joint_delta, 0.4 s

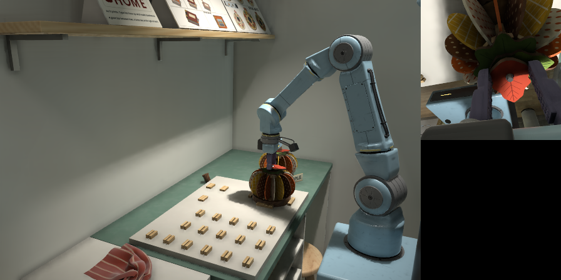R joints 20 13 5 123 -16 52 -27, 426 -108 155, 0 -1 -100, 0 -100 1, 39. Torso joints 454. Base. Camera 47 1084 581, 45 -86 -26, -89 -46 0

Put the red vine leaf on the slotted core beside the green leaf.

R499505499504502489504515 B500500500
